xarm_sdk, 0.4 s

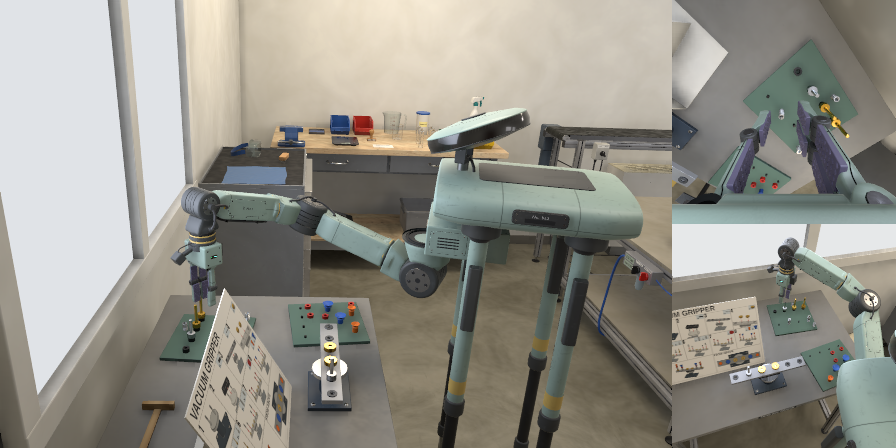R 749 255 166, -1 0 -100, 87 -49 -1, 34. Base. Camera 183 1428 860, 19 -91 -36, -98 -21 4
arm.set_servo_cartesian([749.2, 254.8, 165.5, -179.4, 0.0, 60.4])
arm.set_gripper_position(239)
base.move(0.0, 0.0, 0.0)

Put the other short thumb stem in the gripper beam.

arm.set_servo_cartesian([807.1, 231.2, 111.9, -180.3, -0.2, 74.7])
